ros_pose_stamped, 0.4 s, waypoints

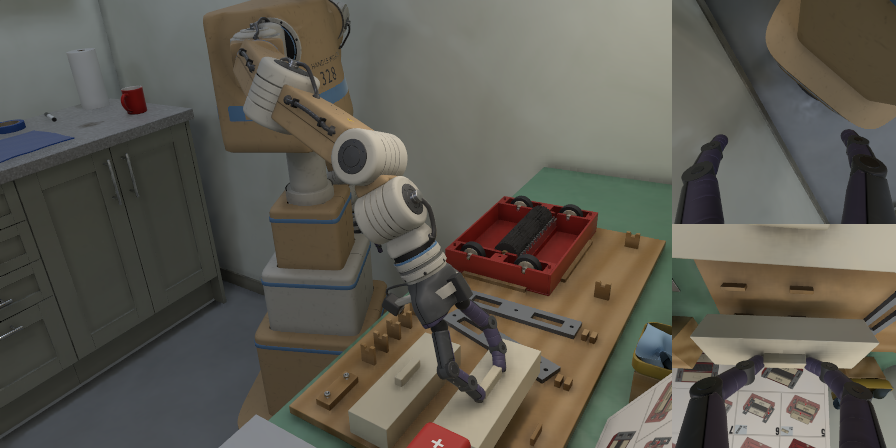R 449 -756 923, 50 -22 -84, 41 91 0, 43, tips 0 -30 145, 0 30 146. L 47 332 464, 9 0 -100, -76 -65 -7, 126, tips 0 75 146, 0 -74 147. Base. Camera 438 -1322 1409, -25 87 -43, 97 23 -9
right_pose: {position: {x: 0.4489, y: -0.7560, z: 0.9235}, orientation: {x: 0.201, y: 0.938, z: -0.060, w: 0.277}}
right_gripper: {position: 0.0434}
right_thumb: {thumb_x: 0.0000, thumb_y: -0.0297, thumb_z: 0.1453}
right_index: {index_x: 0.0000, index_y: 0.0302, index_z: 0.1460}
left_pose: {position: {x: 0.0465, y: 0.3322, z: 0.4635}, orientation: {x: -0.906, y: 0.420, z: -0.039, w: 0.018}}
left_gripper: {position: 0.1261}
left_thumb: {thumb_x: 0.0000, thumb_y: 0.0745, thumb_z: 0.1460}
left_index: {index_x: 0.0000, index_y: -0.0740, index_z: 0.1466}
base: {forward: 0.0000, left: 0.0000, turn_left: 0.000}

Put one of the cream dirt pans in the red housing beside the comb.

right_pose: {position: {x: 0.4668, y: -0.6892, z: 0.9555}, orientation: {x: 0.201, y: 0.938, z: -0.059, w: 0.276}}
right_gripper: {position: 0.0284}
right_thumb: {thumb_x: 0.0000, thumb_y: -0.0043, thumb_z: 0.1365}
right_index: {index_x: 0.0000, index_y: -0.0067, index_z: 0.1320}
left_pose: {position: {x: 0.0467, y: 0.3324, z: 0.4633}, orientation: {x: -0.906, y: 0.420, z: -0.039, w: 0.018}}
left_thumb: {thumb_x: 0.0000, thumb_y: 0.0746, thumb_z: 0.1460}
left_index: {index_x: 0.0000, index_y: -0.0741, index_z: 0.1465}
base: {forward: 0.0000, left: 0.0002, turn_left: 0.000}
